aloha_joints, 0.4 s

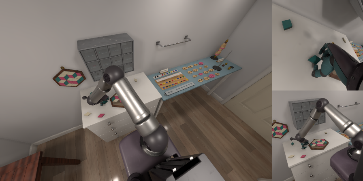R joints -15 61 25 87 95 -53 -53, 583 211 19, 0 0 -100, 81 -58 0, 28, tips 16 17 107, 16 76 108, 6 43 74, -10 40 66, -21 39 59. Torso joints 766. Base. Camera 12 123 796, 57 -26 -78, -42 -91 0
[-0.261, 1.072, 0.431, 1.523, 1.666, -0.917, -0.917, 0.29, 0.016, 0.017, 0.107, 0.016, 0.076, 0.108, 0.006, 0.043, 0.074, -0.010, 0.040, 0.066, -0.021, 0.039, 0.059, 0.766, 0.000, 0.000, 0.000]

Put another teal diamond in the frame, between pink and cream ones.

[-0.268, 1.111, 0.419, 1.498, 1.656, -0.914, -0.896, 0.20, 0.017, 0.025, 0.107, 0.017, 0.072, 0.108, 0.006, 0.044, 0.074, -0.011, 0.040, 0.066, -0.021, 0.039, 0.059, 0.766, 0.000, 0.000, 0.000]
